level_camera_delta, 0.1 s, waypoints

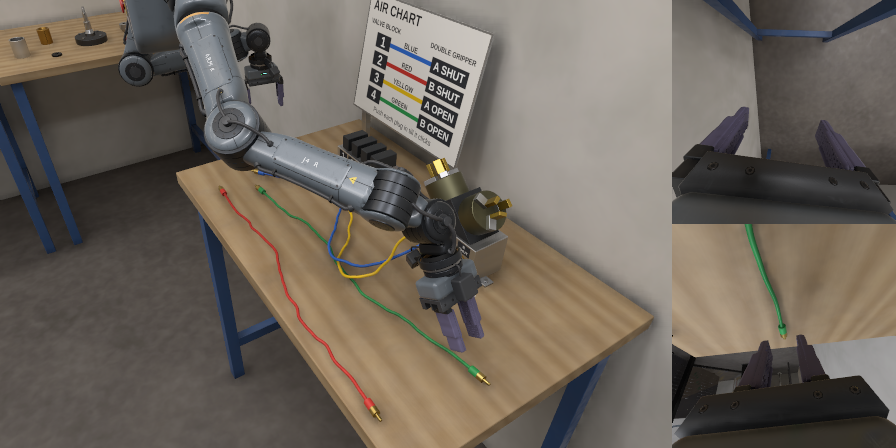R 211 680 582, 33 85 -40, 78 -1 63, 36. L -231 705 1558, 0 100 0, -92 0 -39, 94. Base. Camera 747, 0 61 80, 100 1 0

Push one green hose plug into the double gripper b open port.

R501502498500502500500 L500500500 B500500500
